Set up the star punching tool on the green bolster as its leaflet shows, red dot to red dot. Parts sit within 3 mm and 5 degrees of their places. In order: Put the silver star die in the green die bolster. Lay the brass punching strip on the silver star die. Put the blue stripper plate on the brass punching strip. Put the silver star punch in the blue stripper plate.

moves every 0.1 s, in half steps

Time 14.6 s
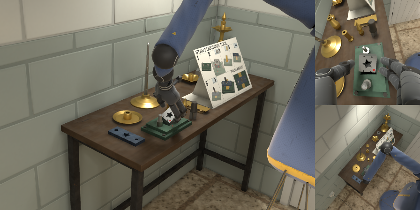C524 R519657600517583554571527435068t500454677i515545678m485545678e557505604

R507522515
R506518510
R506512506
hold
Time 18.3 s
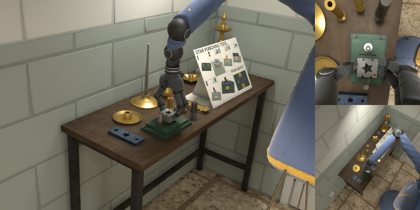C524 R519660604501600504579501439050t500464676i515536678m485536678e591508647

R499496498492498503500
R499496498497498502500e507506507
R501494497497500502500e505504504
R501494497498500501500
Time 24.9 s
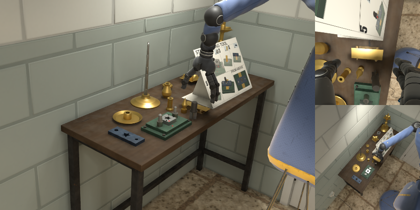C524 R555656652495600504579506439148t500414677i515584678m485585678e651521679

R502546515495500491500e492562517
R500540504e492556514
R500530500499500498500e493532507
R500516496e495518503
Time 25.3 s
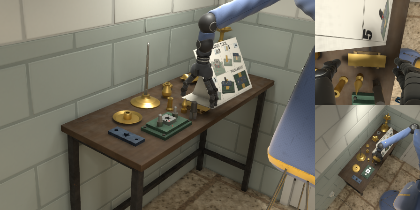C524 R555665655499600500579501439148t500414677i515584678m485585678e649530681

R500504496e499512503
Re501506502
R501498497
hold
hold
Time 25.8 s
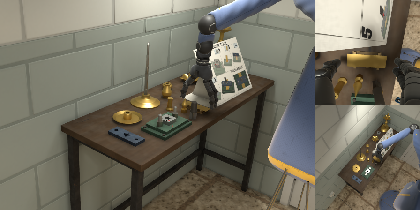C524 R555666655499600500579501439148t500414677i515584678m485585678e649531681

hold
R496504498
R494512499
R497522499
R499528498499498498500
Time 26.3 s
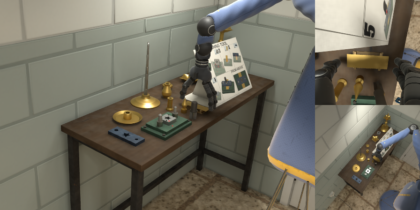C524 R554669655499600500579501439148t500414677i515584678m485585678e647533681

R499526498
R499518498
R501508497
hold
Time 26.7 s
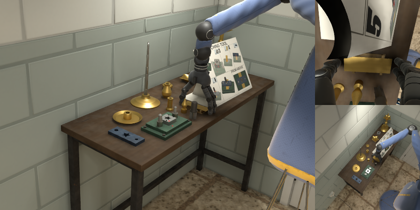C524 R554673655500600500580500439148t500414677i515584678m485585678e646536682

hold
Rt500504500i500496500m500496500
Rt500512500i500488500m500488500
Rm500488500
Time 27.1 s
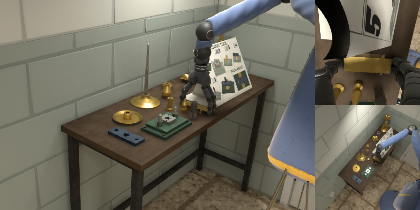C524 R554673655500600500580500440133t500422677i515576678m485577678e646536682

Rt500501500i500499500m500499500
Rt500501501i500500501m500500501
hold
Rt500505501i500496501m500496501
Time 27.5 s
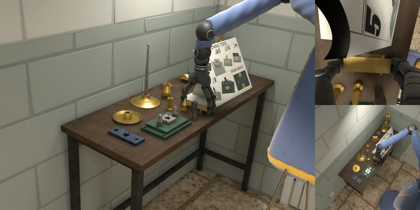C524 R554673655500600500580500440129t500424678i515575679m485575679e646536682

Rt500501499i500499499m500499499
Rt500499499i500498499m500498499
Rt500500499i500502499m500502499
Rt500504501i500500501m500500501
Rt500505501i500499501m500499501
Rt500506501i500496501m500496501
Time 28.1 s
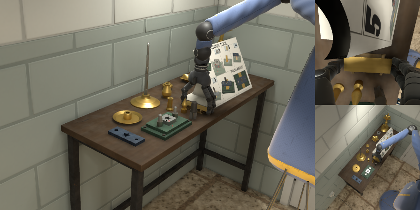C524 R554673655500600500580500440126t500426677i515575679m485575679e646536682

hold
hold
R501484497
R500464496e505480497
R499434494e510462494
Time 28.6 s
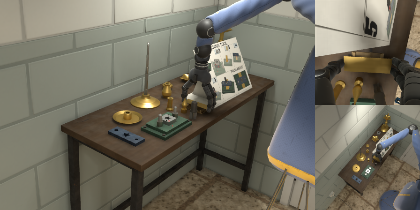C524 R554669655500600500580500440126t500426677i515575679m485575679e647534681

R493412488e511454491
R480410468e492456486
R463424443502500499500e466462483
R447450425e438474480
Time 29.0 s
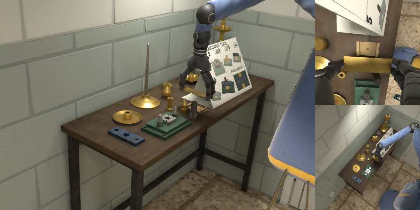C524 R548652647499600501580501440126t500426677i515575679m485575679e645524678

R436474412e420486477
R435488406e413492474
R437490405e414498471
R437492405e416500470
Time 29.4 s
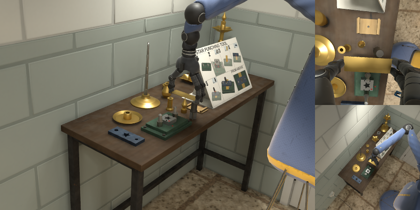C524 R534649627500600501580500439126t500426677i515575679m485575679e626520672

R437492405e416502467
R438496411e417508464
R442502418e424510465
R452514431e438514472
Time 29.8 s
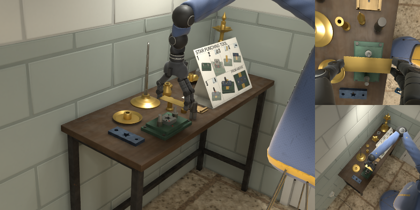C524 R521650609500600501580500440126t500426677i515575679m485575679e606521663

R465528447499500503500e450526479
R479542466e463536490
R491548485e477538498
R497544492
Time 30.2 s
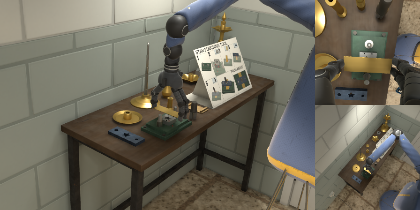C524 R517658603500600501580500439126t500426677i515575679m485575679e597527660

R500530496
R501514497
R501504497
hold
hold
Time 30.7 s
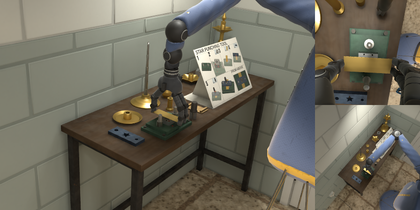C524 R517663603499600500580501439126t500426677i515575679m485575679e596530660

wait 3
R501500497
R502502499501500497500
R501504502
R500502500
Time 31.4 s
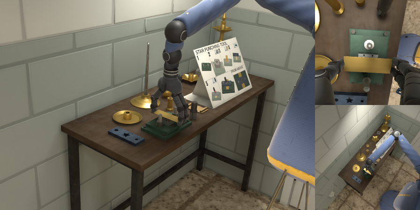C524 R517664603500600500580500439126t500426677i515575679m485575679e596530660

R501502497
R501504497
R501506497
R501506497
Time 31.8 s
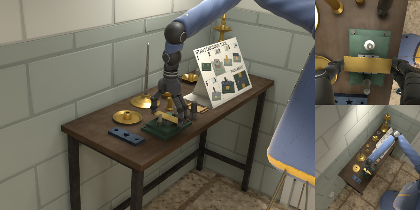C524 R517665603501600500580500439126t500426677i515575679m485575679e595531660

R501504497
R501502497
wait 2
Rt500503500m500498500
Rt500501500i500499500m500499500
Rt500499500i500501500m500501500
Rt500498500i500502500m500502500
Rt500497500i500504500m500504500
Rt500496500i500505500m500505500
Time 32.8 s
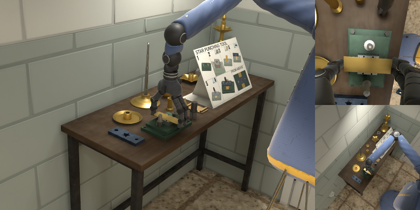C524 R517666603501600500580500439131t500424677i515577679m485577679e595532660

Rt500493500i500506500m500506500
Rt500493500
Ri500503500m500503500
hold
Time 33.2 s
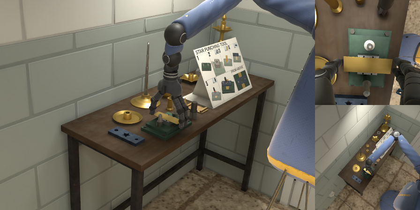C524 R517666603501600500580500439145t500416677i515583678m485583678e595532660

hold
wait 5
R501496497
R501494497
R501490497
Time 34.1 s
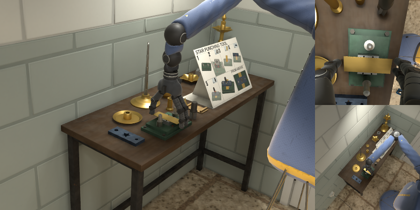C524 R517666603500600500580500439146t500415677i515584678m485584678e595532660

R501482497
R501476497
R501472497
R499474498
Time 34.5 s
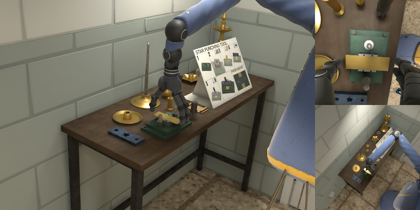C524 R517662603500600500580500439146t500415677i515584678m485584678e596529660

R499482498
hold
R500496496
hold
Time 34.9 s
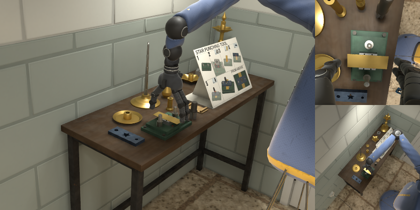C524 R517660603500600500580500439146t500415677i515584678m485584678e597528660

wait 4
R499500498
hold
hold
hold
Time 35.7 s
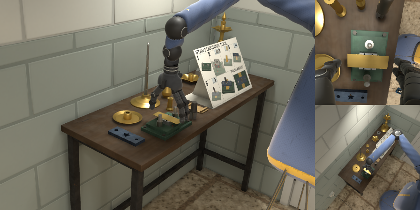C524 R517660603501600500580500439146t500415677i515584678m485584678e597528660

R501484497501506502500t500509500i500492500m500492500
R499468494503514505500t500513500i500489500m500489500e510482501
R483460484503528512500i500489500m500489500e511484503
R469462472503540520500t500507499i500490499m500490499e502494499
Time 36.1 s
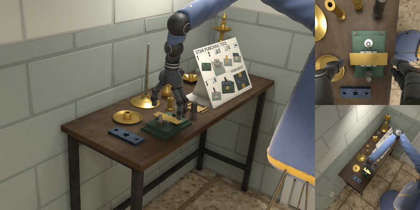C524 R516655602496600502572504431124t500427677i515573679m485573679e598525660

R458470467502548522500i500489500m500489500
R452480464500548523500t500504500i500489500m500489500
R451488462498548527500t500506500i500488500m500488500
R451494462494548528500t500508500i500489500m500489500
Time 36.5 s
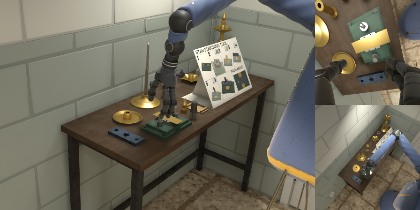C524 R505650595480598506541514410106t500432677i515560678m485560678e595527659

R451498462491548527500t500509500i500489500m500489500e480530494
R449502463489548521500t500509500i500495500m500495500e472528489
R448504462485548507500t500509500i500495500m500495500e459530479
R447510464482546494500t500509500i500496500m500496500e447534467
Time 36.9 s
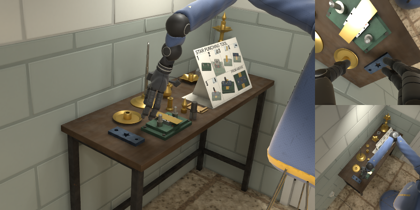C524 R494651588470595508504509400086t500443677i515551678m485551678e588532655

R447516464482546485500t500508500e439534458
R448518466482548483500t500502500i500495500m500495500e436538453
R448522466486550481500t500502500i500499500m500499500e432526443
R451526467488548481500t500504500i500497500m500497500e433504433
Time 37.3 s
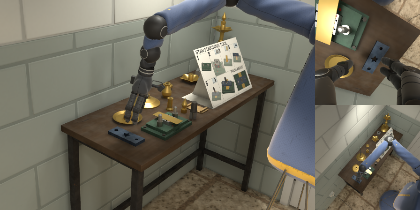C524 R483656581485599503468498405076t500449677i515547678m485547678e574538645

R458530470491546482500t500502500i500501500m500501500e435512432
R466532476494540483500e442516437
R480532487497530488500e458508451
R491530494499518494500e474508469
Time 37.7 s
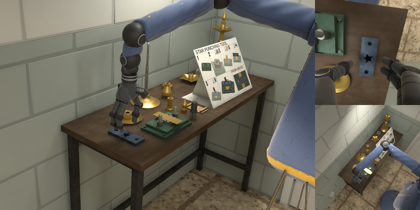C524 R475663576499600501442500419074t500451677i515547678m485547678e562539632

R499520498501508497500
R502510499500502500500
R501502497500500500500
hold
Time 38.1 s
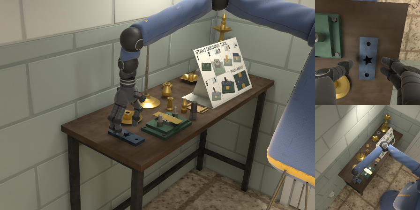C524 R475666576500600500439500421074t500451677i515547678m485547678e561541630

hold
hold
hold
R502504499
R502514499498498501500
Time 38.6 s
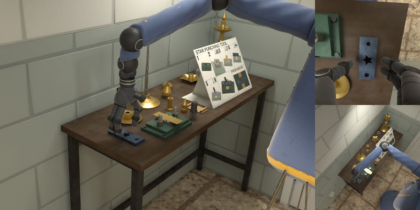C524 R475667576500600500439500421074t500451677i515547678m485547678e561541630

R501526497
R501530497
R501526497
R501518497
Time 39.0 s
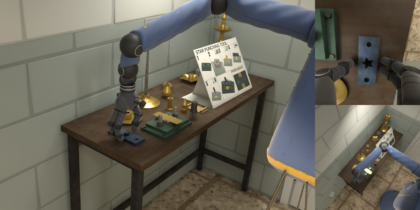C524 R475673576500600499439500420074t500451677i515547678m485547678e561545631

R501508497
R501502497
hold
hold
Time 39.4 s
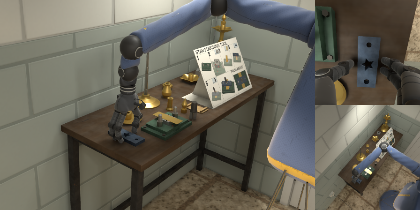C524 R475674576499600499439499421074t500451677i515547678m485547678e561546631

Rt500508500i500492500m500492500
Rt500512500i500488500m500488500
Rt500512500i500488500m500488500
Rt500512500i500488500m500488500
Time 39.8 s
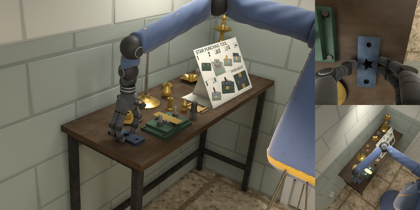C524 R475674576499600499439499421054t500461677i515538678m485538678e561546631

Rt500505499i500497499m500497499
Rt500514496i500490497m500489497
Rt500524492i500482495m500482495
Rt500527491i500480495m500479495
Rt500528491i500478494m500478494
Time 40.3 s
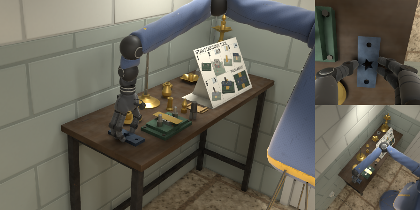C524 R475674576500600499439499420050t500464676i515536678m485536678e560546631

R501492497
R501478497502498499500
R503454501500486500500e502466496
R508424502500466500500e512438500
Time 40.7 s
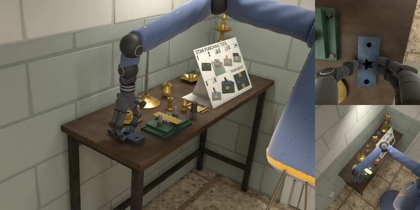C524 R476671576500600500443500418050t500464676i515536678m485536678e561543631

R523404511500450500500e525422510
R540402522500438500500e539418521
R553414533500434500500e549424531
R561426538500434500500e556428534
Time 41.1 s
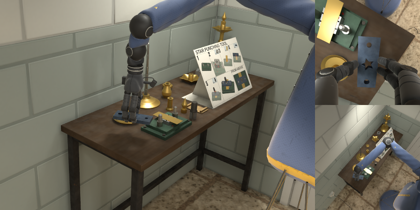C524 R483653581499600500482500402050t500464676i515536678m485536678e570526635

R567436543499432498500e563432537
R573444546499432498500e568438538
R579462548499434498500e568450538
R581476551500432500500e569458540
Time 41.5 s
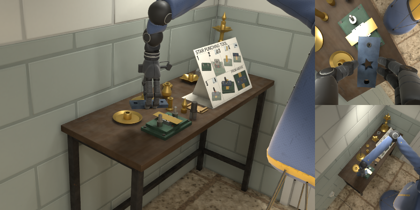C524 R499642591499600499532499405050t500464676i515536678m485536678e585512644

R580492549502436499500e564470538
R570504541499444498500e553484533
R557516535499450498500e543494528
R542524526500458500500e526504519
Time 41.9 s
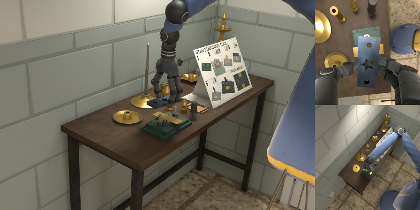C524 R514644601500600499570500428050t500464676i515536678m485536678e597507652

R527524514502472499500
R512522504502486499500
R502514499500494500500
R501504497
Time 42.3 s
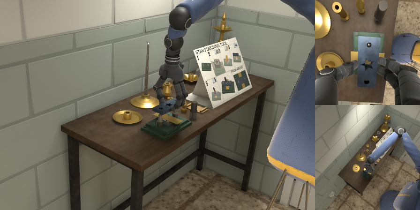C524 R517651603500600499579500439050t500464676i515536678m485536678e598509653

R501496497
hold
hold
hold
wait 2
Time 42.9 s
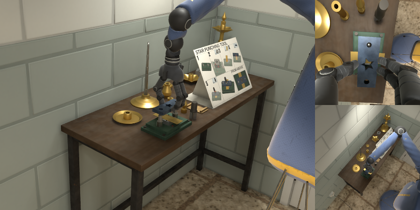C524 R517651603500600499579500439050t500464676i515536678m485536678e598510653

R501496497502500499500
R500500496
R498502497501498497500
R499500498
